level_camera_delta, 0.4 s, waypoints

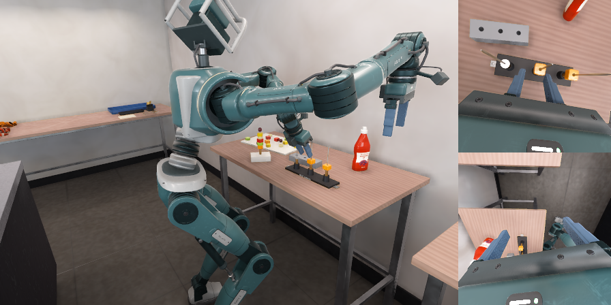R 445 211 722, 0 100 0, -69 0 -72, 110. L 300 407 1067, 43 87 24, 49 0 -87, 38. Base. Camera 518, -2 34 94, 100 6 0

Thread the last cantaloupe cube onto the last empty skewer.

R500500500 L455480563500528500500 B500500500
